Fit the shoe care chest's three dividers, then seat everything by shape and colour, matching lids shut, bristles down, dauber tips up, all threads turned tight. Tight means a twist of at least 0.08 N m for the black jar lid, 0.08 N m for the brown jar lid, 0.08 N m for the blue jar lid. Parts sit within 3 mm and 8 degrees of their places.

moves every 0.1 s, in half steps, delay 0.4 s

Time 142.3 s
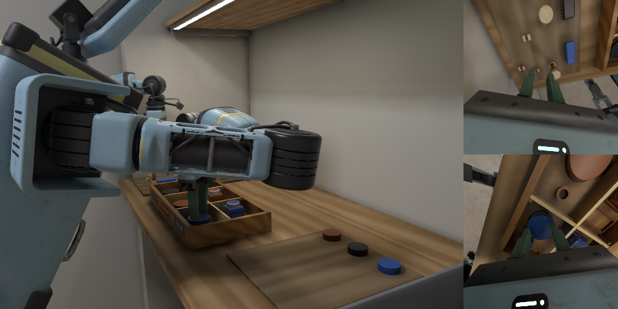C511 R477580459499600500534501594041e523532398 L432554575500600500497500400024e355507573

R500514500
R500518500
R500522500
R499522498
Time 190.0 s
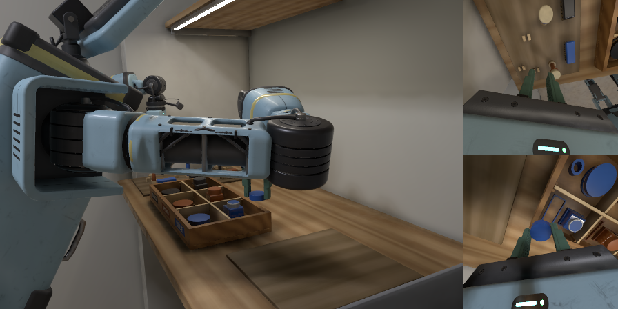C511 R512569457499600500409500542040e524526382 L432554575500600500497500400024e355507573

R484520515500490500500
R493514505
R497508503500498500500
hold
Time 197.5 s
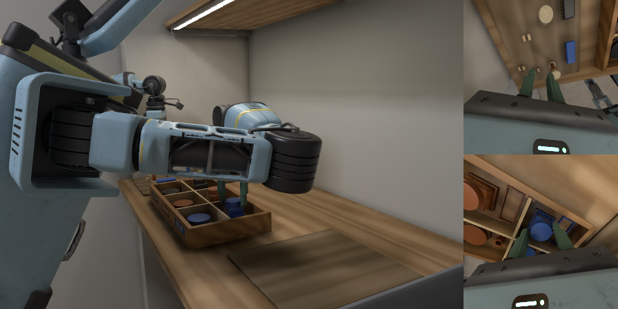C511 R498578470500600500595500469048e523533398 L432554575500600500497500400024e355507573

R499500498501390502500e501490497
R499500498500390500500
R500500500500390500500
R500500500500390500500
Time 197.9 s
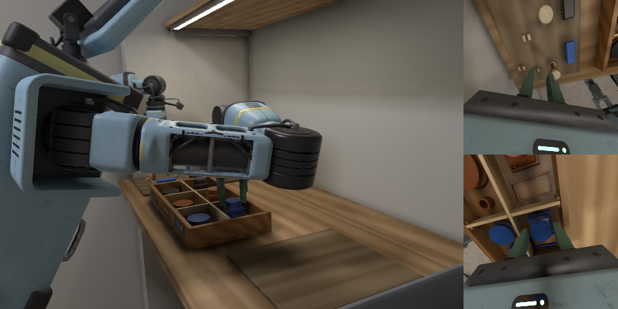C511 R498578470500600499587501549048e524532398 L432554575500600500497500400024e355507573

R500500500500400500500
R500500500500412500500e501492502
R500500500500444500500
hold
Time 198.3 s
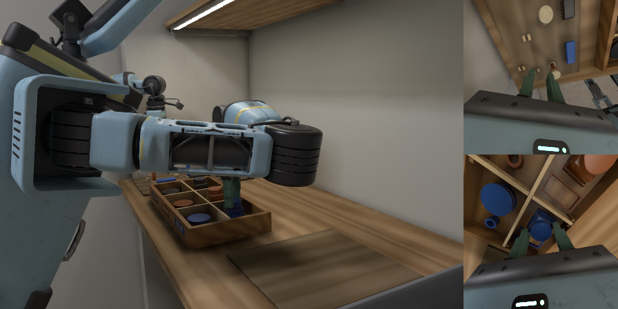C511 R498578470499600500522501597048e524530397 L432554575500600500497500400024e355507573

hold
R500500500500500500487
hold
hold
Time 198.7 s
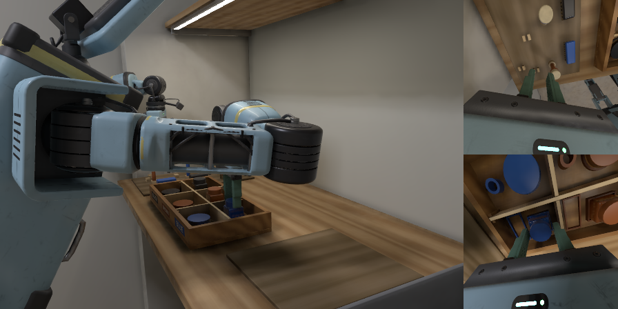C511 R498578470500600500461500592048e524529397 L432554575500600500497500400024e355508573

hold
R500500500500502500500
R500500500500528500500
R500500500500560500500
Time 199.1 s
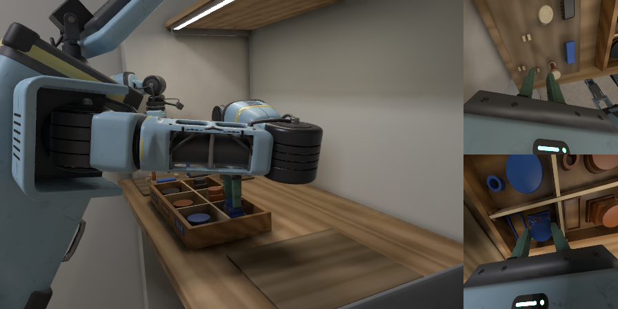C511 R498577470500600500460500592040e524529397 L432554575500600500497500400024e355508573

R500500500500586500500
R500500500500600500500e500502500
R500502500500606500500
R500502500500608500500
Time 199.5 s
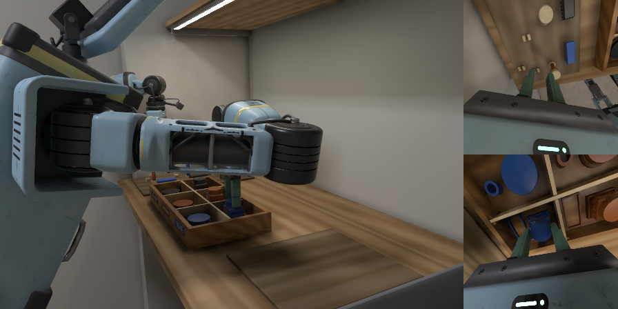C511 R498577470500600500474500597040e524530397 L432554575500600500497500400024e355508573

R500502500500608500500
R500502500499606498500e500500500
R500502500499606498500
R500502500500606500500
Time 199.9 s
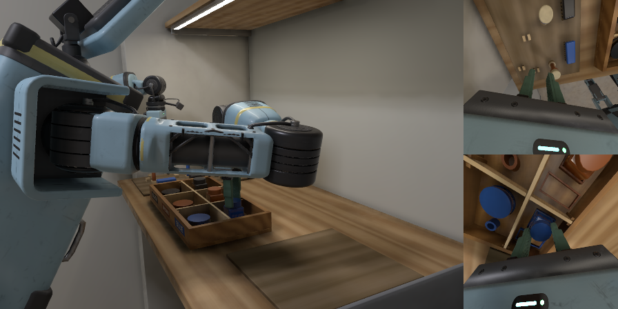C511 R498578470499600500547500588040e524531397 L432554575500600500497500400024e355508573

R499502498500608500500
R499502498500608500500e499506498
R499502498500606500500
R499502498500606500500
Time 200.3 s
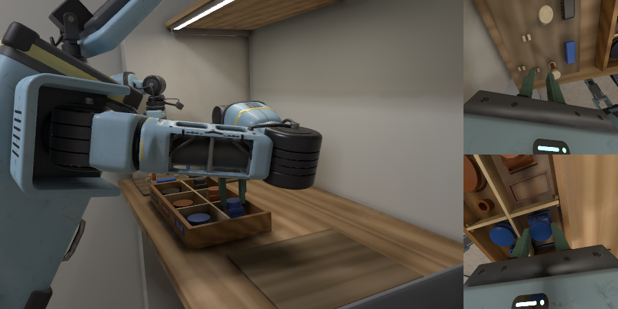C511 R498578470500600500593500537040e524532398 L432554575500600500497500400024e355507573

R499502498498608501500e499504503
R500502500498608501500
R499502498500608500500
R499502498500606500500
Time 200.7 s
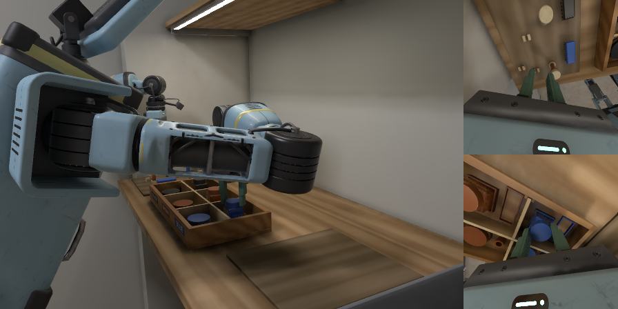C511 R498578470500600500586500449040e523533397 L432554575500600500497500400024e355507573

R499502498500608500500e499506503
R499502498498608501500
R499502498500598500500
R499502498499586498500
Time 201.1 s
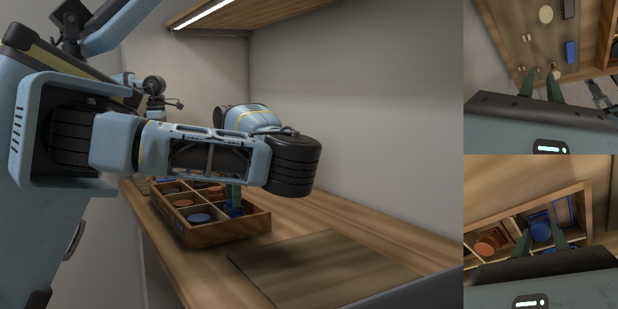C511 R498578470500600500522500402040e523535397 L432554575500600500497500400024e355507573

R497502499498554501500
R498500501498522501500
hold
hold
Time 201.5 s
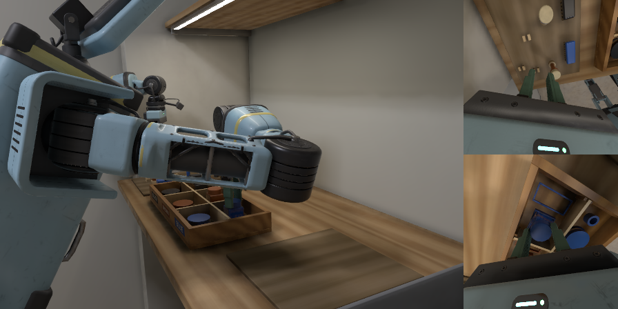C511 R499578470500600500449500414040e523537397 L432554575500600500497500400024e355508573

R501500497500502500510
R501500497500502500508
hold
hold
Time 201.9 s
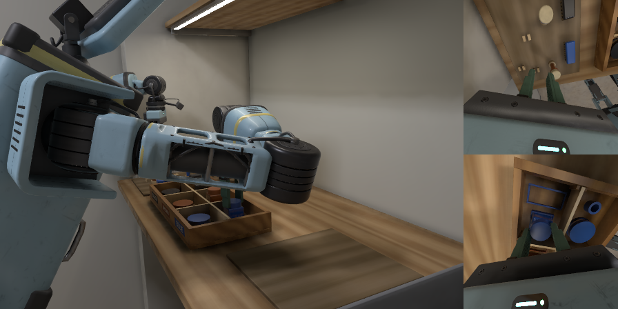C511 R498578470500600499436499423040e523537398 L432554575500600500497500400024e355508573

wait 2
R500478500e503482501
R499458498e507460502
R497448499e508446503
R498454501e506448504 L500500500
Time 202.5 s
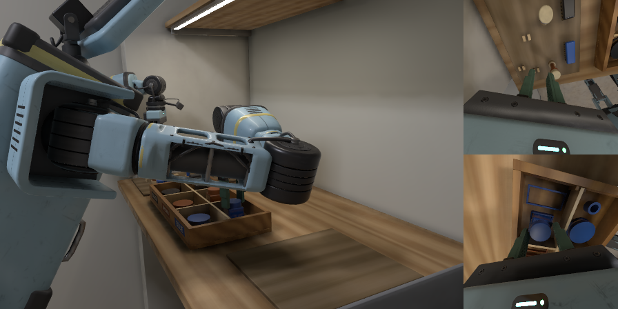C511 R498578470500600499435499424048e523537398 L432554575500600500497500400024e355508573

R500470500e503468501
Re501490497
hold
hold
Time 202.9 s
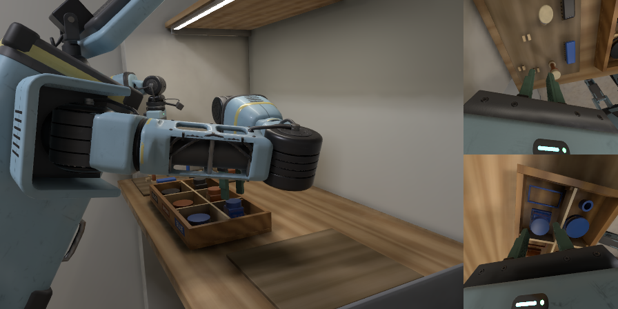C511 R498571469500600500435499424048e524530398 L432554575500600500497500400024e355508573

hold
B501496497
B504488492
B507480487
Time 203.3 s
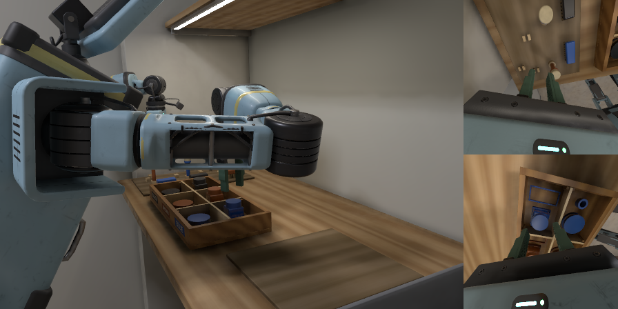C511 R498567469500600500435499424048e524526398 L432554575500600500497500400024e355507573

B508473483
B509470480
B509470480
B509472481
B507476484
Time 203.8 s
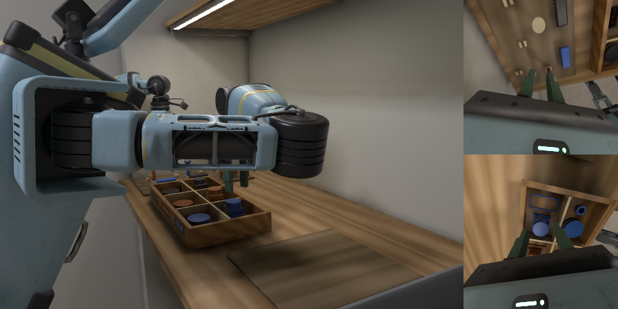C511 R503567465500600499434499425048e527526393 L439554572500600500495500400024e362507571

B505483489
B503492495
hold
hold
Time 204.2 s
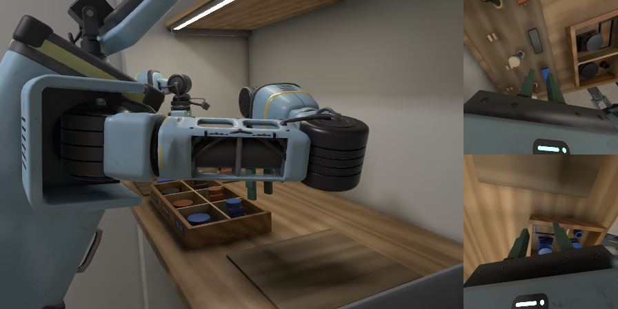C511 R516567449500600500429499429048e536526376 L459554560500600500489500401024e382507564

hold
hold
hold
hold
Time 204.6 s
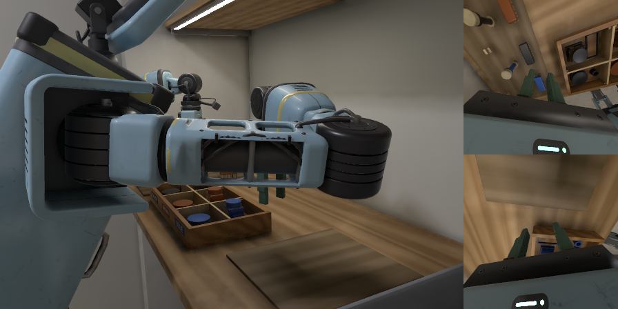C511 R521567444499600500428499431048e539526370 L466554555500600500487500401024e389507562

R500500500 L498502501500500500515
R503498492500494500500 L493506498500496500500
R511496483500488500500 L484514498500488500500
R518494469500480500500 L471526498500480500500
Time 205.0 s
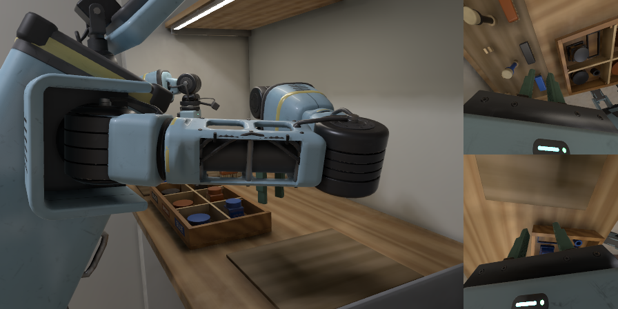C511 R520567444500600500428499431048e539526370 L465554556500600500487500401024e389507562

R524492458500472500500 L460536496500474500500
R526492451500468500500 L453542495500470500500
R529490448500466500500 L451544496500468500500
R531490447500466500500 L449544496500466500500
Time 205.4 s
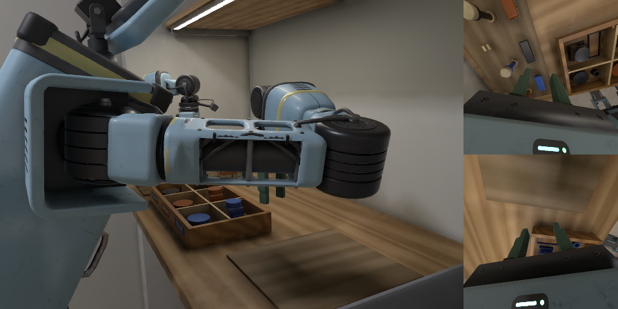C511 R521567442500600500431499428048e539526368 L463555556500600500491500400039e387508562

R532492449500464500500 L448544494500466500500
R530492450500464500500 L453544495500468500500
R529490448498466501500 L457540495500472500500
R530490450498466501500 L469530497500480500500
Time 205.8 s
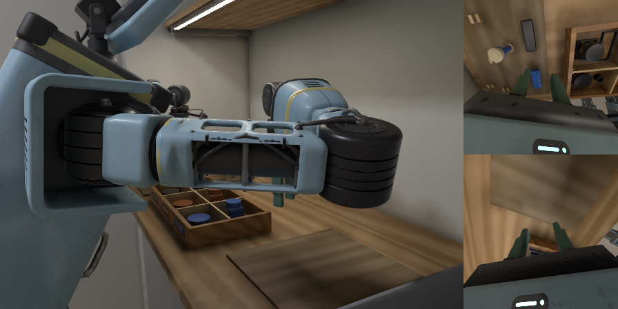C511 R527565432500600500449500414048e537525357 L454564555500600500513500401039e377513562

R530490450500464500500e482488453 L482518498500488500500
R531490447500464500500e480490448 L491510499500494500500
R531490447500466500500e479494452 L496506500
R529492452500468500500e480494460 L498502501500498500500
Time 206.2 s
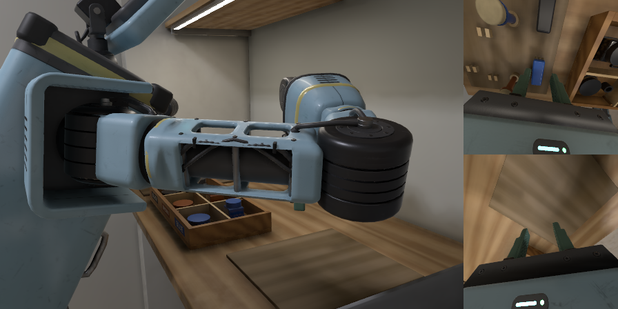C511 R533563422500600500471500404048e534525345 L445573554500600500534500406039e367517560

R526490456499470498500
R519494467500478500500
R512498480500486500500
R507498491500492500500
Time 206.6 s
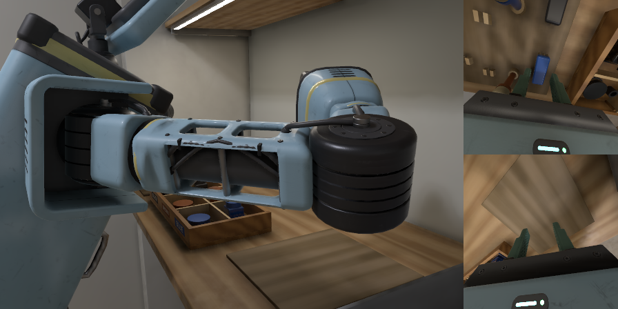C511 R540561409500600500500500400048e530523335 L441577554500600500542500409039e364518559

hold
R501500497
hold
R500500500
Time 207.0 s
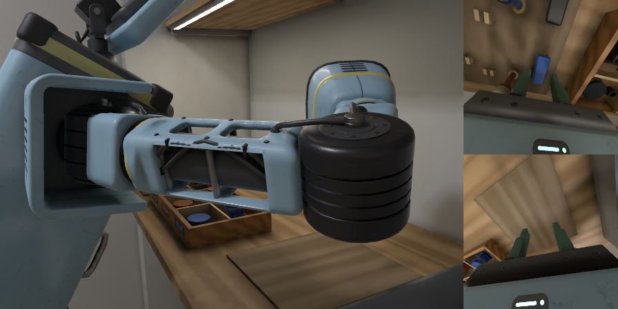C511 R545559402500600501516501401048e527522329 L441577554500600500543500410039e364518559

hold
hold
hold
hold
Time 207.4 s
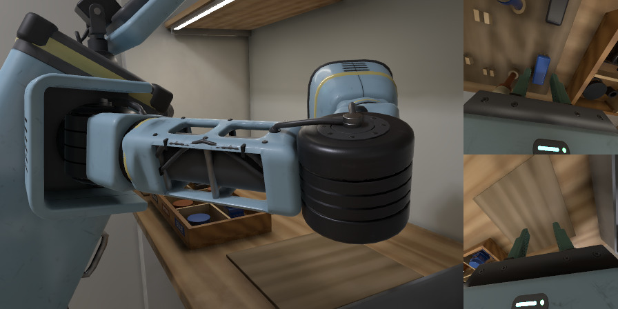C511 R545559401500600501519501402048e527522328 L441577554500600500543500410039e364518559

L500512500
L500524500
L498528501
L498526501498502501500
L500518500
L500510500500500500500
L500504500
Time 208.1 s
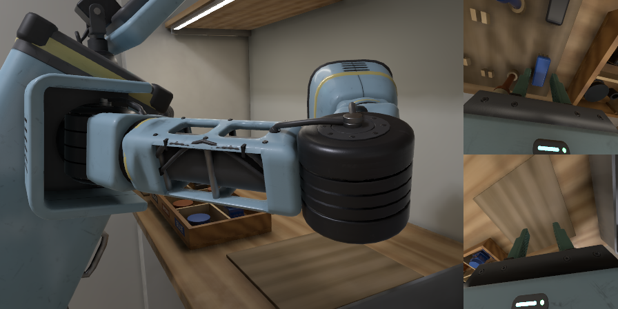C511 R545559401500600501519501402048e527522328 L441578554500600500543500410039e364519559

hold
hold
L500500500500500500476
hold
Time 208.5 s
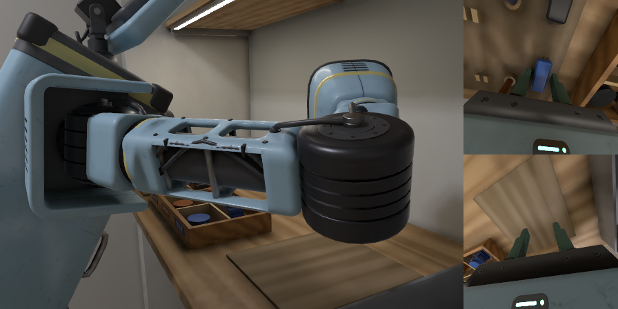C511 R545559402500600501519501402048e527522328 L441583554500600499542500409039e364519559

hold
hold
hold
hold
L501486497
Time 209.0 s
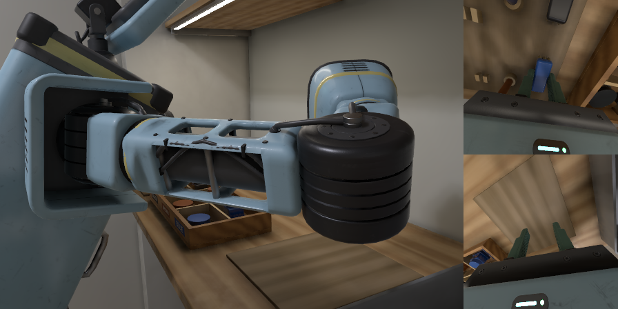C511 R545559402500600501519501402048e527522328 L441583554500600500542500409026e364519559

L505470491
L517452476
Re501500502 L527444459e532476509
L539446442
L548456430
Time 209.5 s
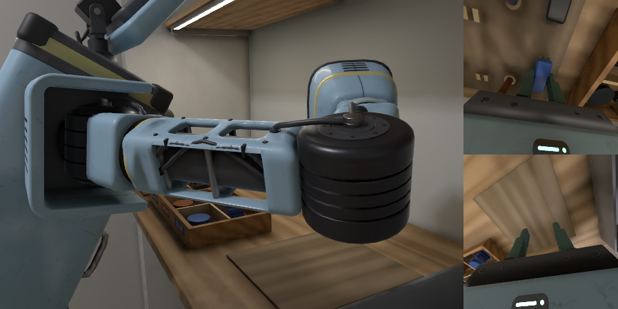C511 R545559402500600501519501402048e527522328 L441581553500600500542500409026e364519559

L551468422
L554474419
L555484416e593474502
L555490416e598472494
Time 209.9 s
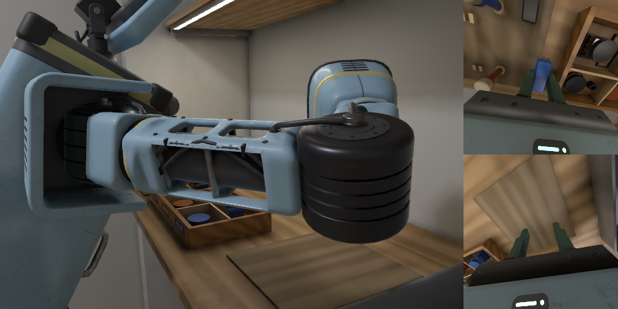C511 R545559401500600501519501402048e527522328 L448570543500600500542500409026e371515561

L557494415e601478488
L555496416e599482483
L557496415e603480473
L557498415
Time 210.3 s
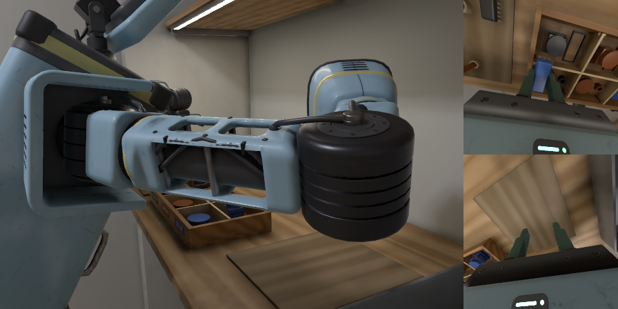C511 R545559402500600500519500402048e527521328 L460565525500600500542500409026e389510562

L557498415
L555498416
L555496416e589488448
L557496415e586486440
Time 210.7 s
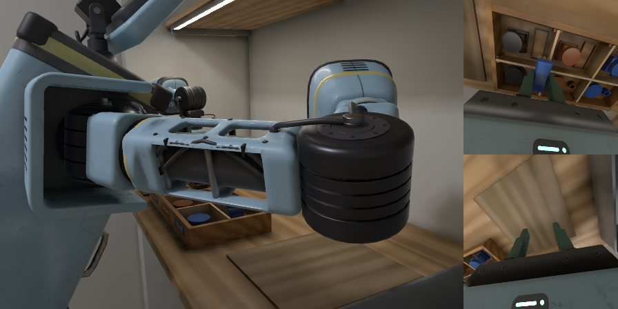C511 R545559402500600500519500402048e527522328 L472564506499600500542500409026e412505558

L557496415
L556498414500498500500
L557498415
L556502418
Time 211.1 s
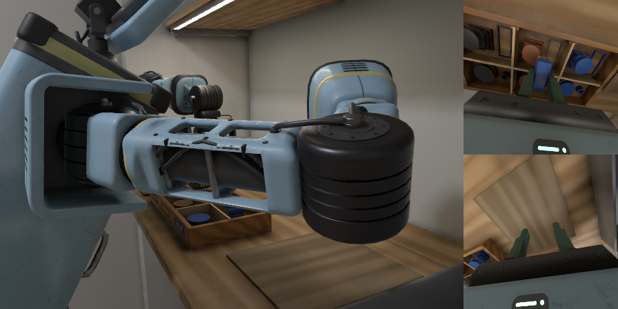C511 R545559402500600500519500402048e527522328 L485564488500600499542500409026e433503548

L549514427
L541526439
L526528462
L512524482
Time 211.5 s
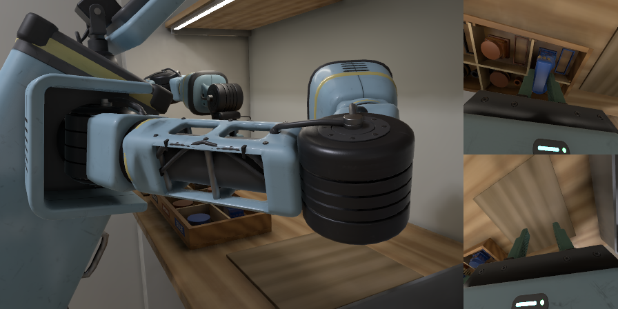C511 R545559402500600500519500402048e527522328 L497563469499600500543500410026e451502533

L504516494
L501508497
hold
hold
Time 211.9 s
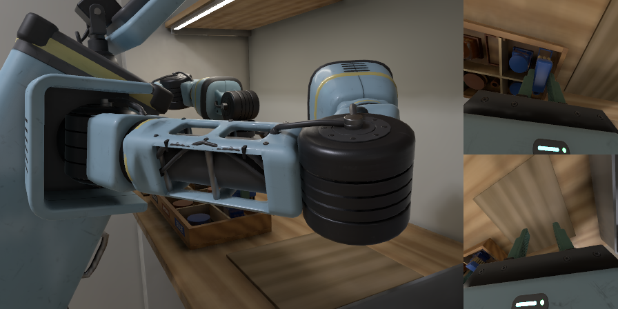C511 R545559401500600501519501402048e527522328 L505568458499600500543500410026e460505521

L500500500
hold
hold
hold
hold
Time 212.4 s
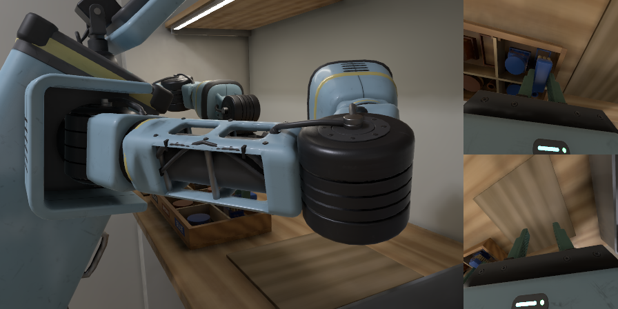C511 R545559401500600501519501402048e527522328 L505570457499600499543500410026e461506520

L500514500
L500530500
L499542498e505516496
L499546498
L500536500
L500524500
L500514500
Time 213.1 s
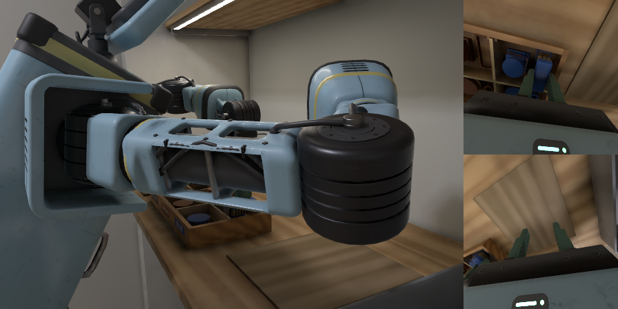C511 R545559401500600501519501402048e527522328 L505574457499600499543500410026e461508520

L500508500
hold
hold
L500500500500502500510
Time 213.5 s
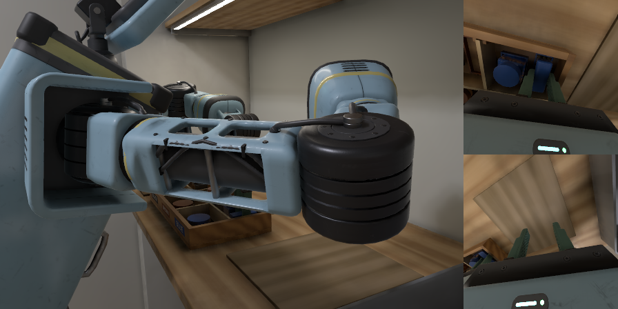C511 R545559402500600501519501402048e527522328 L505581457499600500543500410026e462512519

L500500500500502500505
hold
hold
hold
hold
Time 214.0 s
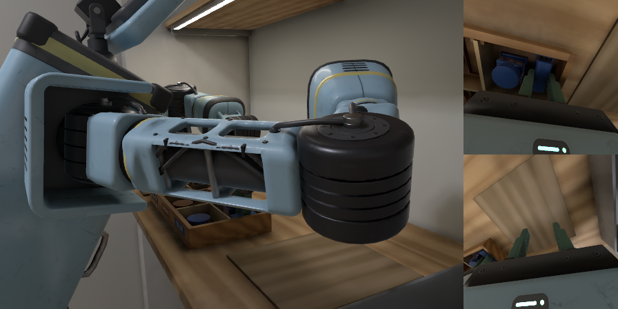C511 R545559401500600501519501402048e527522328 L505582457499600500542500409026e462512519

L500484500
L500464500
L501436502
L500418506
L499418524
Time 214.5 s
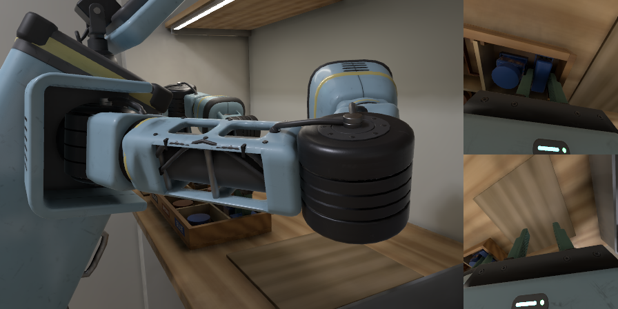C511 R545559401500600501519501402048e527522328 L505582457499600500542500409031e462512519

L497432546
L494460571
L493486591
L493502602
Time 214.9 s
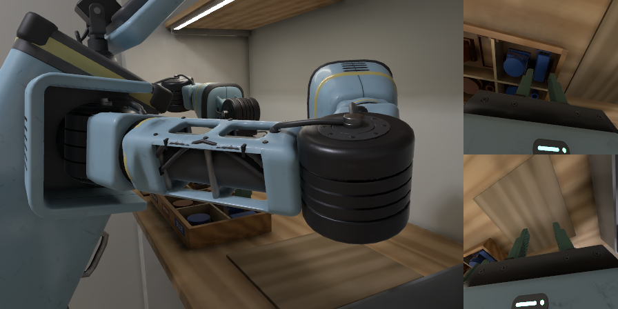C511 R545559401500600501519501402048e527522328 L505569457500600499542500409031e461506520

L492510606e445504562
L490512607
L491512604
L491512604
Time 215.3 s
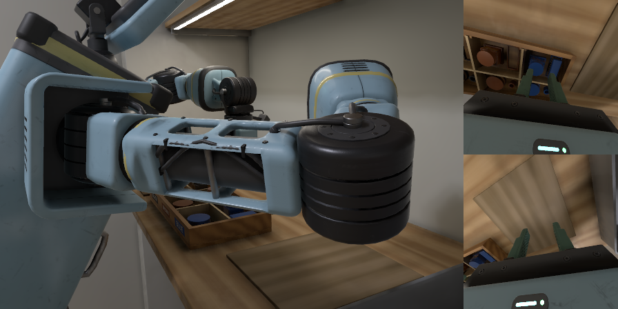C511 R545559401500600501519501402048e527522328 L504560472500600499542499409031e453502530

L492512606
L492512606
L492512606
L492512606
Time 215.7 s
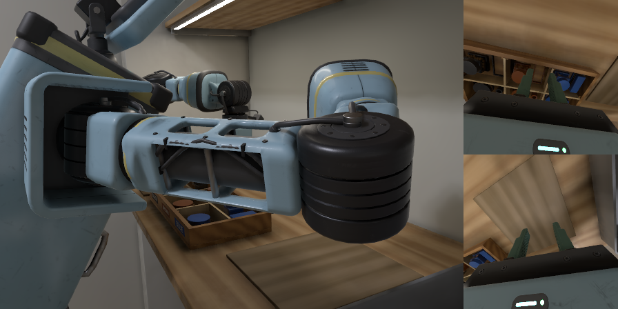C511 R545559401500600501519501402048e527522328 L502562495500600499542499409031e441504543

L492512606
L494510605e465506520
L494510605e469504514
L493510604e477504511
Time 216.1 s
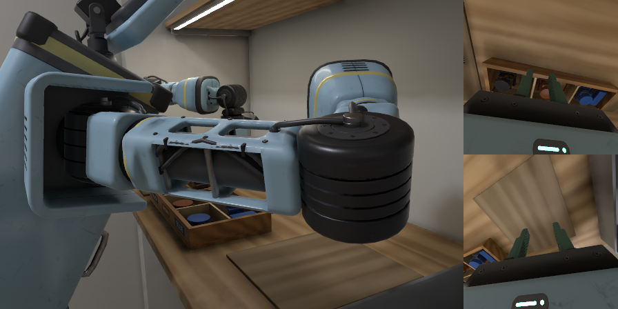C511 R545559401500600501519501402048e527522328 L500564519500600499542499409031e430507551

L492510606e480508508
L492510606
L491514604
L493524593502500499500
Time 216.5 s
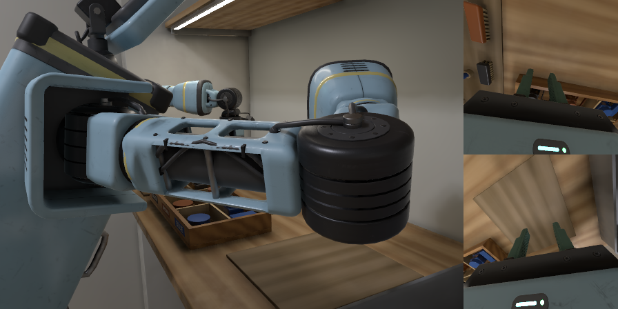C511 R545559401500600501519501402048e527522328 L498567542500600499542499409031e422509555

L495530579
L497530553
L498522529
L501514513
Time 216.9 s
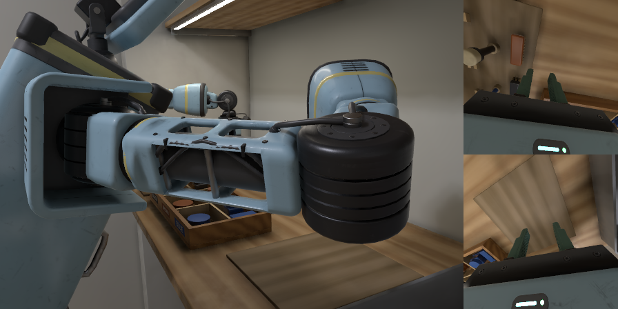C511 R545559402500600501519501402048e527522328 L496570565500600499542499409031e420512557

L500508506
hold
hold
hold
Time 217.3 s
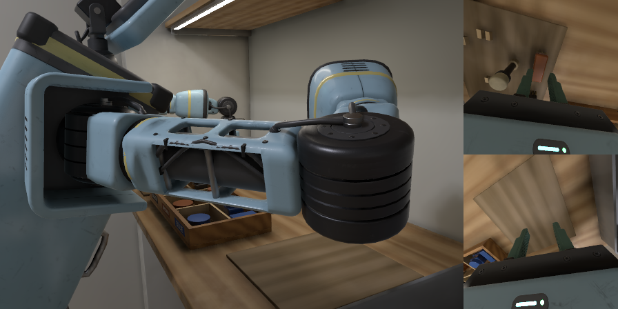C511 R545559402500600501519501402048e527522328 L495575578500600499542499409031e421516556

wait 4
L500512500500498500508
L497524499
L497528497
L499526498
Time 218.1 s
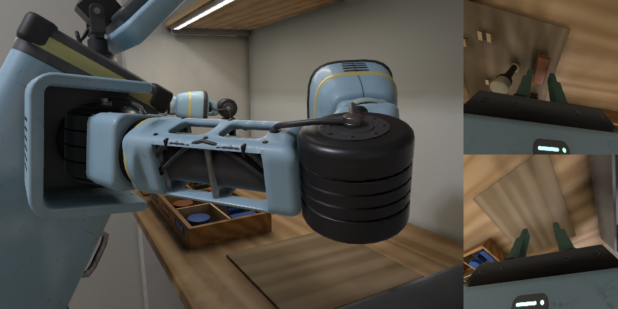C511 R545559401500600501519501402048e527522328 L495577579500600500542500409031e421516556

L500518500
L500510500
L500504500
hold
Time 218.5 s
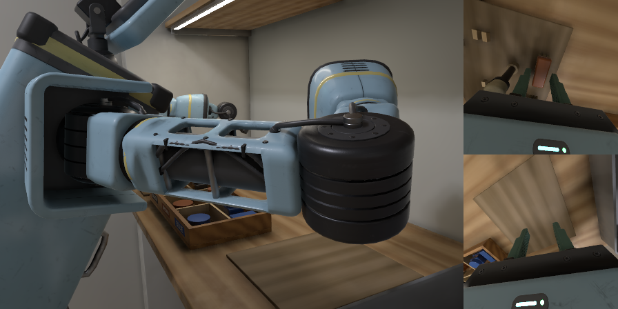C511 R545559401500600501519501402048e527522328 L495580578500600500543500410039e421518556

hold
L500500500500500500477
hold
hold
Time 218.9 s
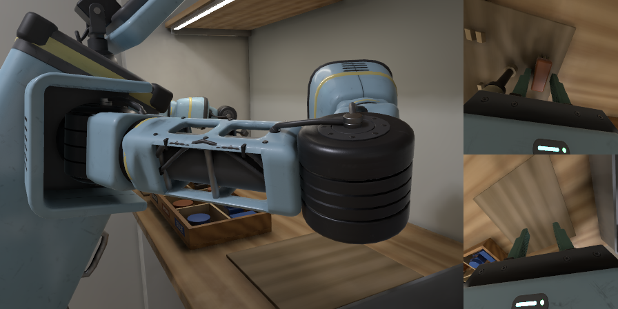C511 R545559401500600501519501402048e527522328 L495583578500600500543500410039e421519556

hold
hold
hold
L501486497
